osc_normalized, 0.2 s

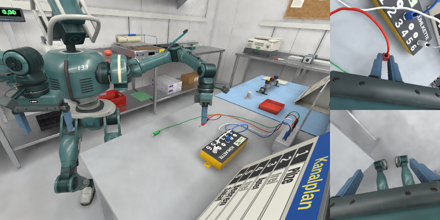R 417 8 144, 0 0 -100, 0 -100 0, 110. L 345 569 91, 32 -2 -95, 88 -37 30, 14. Base. Camera 889 270 465, -85 19 -49, 19 98 6

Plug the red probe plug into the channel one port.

[0.000, 0.000, 0.000, 0.000, 0.000, 0.000, -1.00, 0.005, 0.115, 0.018, 0.175, -0.051, -0.118, 1.00, 0.000, 0.000, 0.000]
